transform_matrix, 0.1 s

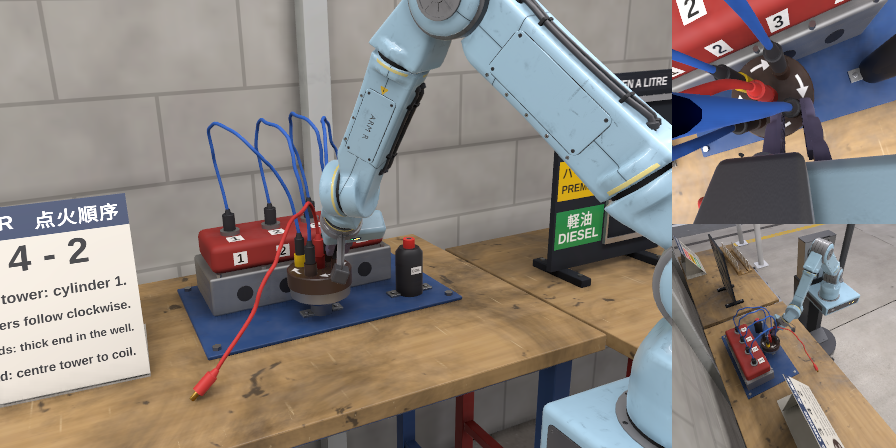R 254 -565 140, -10 -68 -72, -99 14 0, 16. Base. Camera 615 355 489, -36 -89 -29, -92 38 -4
matrix: -0.102 -0.990 -0.099 0.254 -0.717 0.143 -0.683 -0.565 0.690 0.001 -0.724 0.140; gripper: 0.016
base: 0.000 0.000 0.000

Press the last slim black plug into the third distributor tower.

matrix: -0.103 -0.990 -0.098 0.254 -0.718 0.142 -0.682 -0.565 0.689 0.000 -0.725 0.140; gripper: 0.000
